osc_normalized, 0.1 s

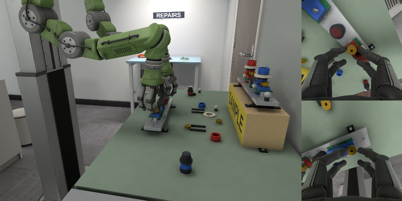R 487 -210 88, -8 3 -100, -35 -94 0, 29, tips 18 -22 147, 18 22 147, -18 22 147, -18 -23 147. L 515 -35 88, 8 9 -99, -74 68 0, 30, tips 19 23 147, 18 -23 147, -18 -22 146, -18 22 146. Base. Camera 647 -929 366, -21 92 -33, 98 21 -2

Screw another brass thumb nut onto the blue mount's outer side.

[-0.003, -0.017, -0.003, -0.006, -0.019, 0.264, 0.66, 0.000, 0.029, 0.000, 0.000, -0.037, 0.000, 0.000, -0.029, -0.001, 0.000, 0.029, -0.001, -0.015, 0.004, 0.000, 0.000, -0.002, 0.262, 0.63, 0.000, -0.032, 0.000, 0.000, 0.036, -0.003, 0.000, 0.027, 0.006, 0.000, -0.027, 0.006, 0.000, 0.000, 0.000]
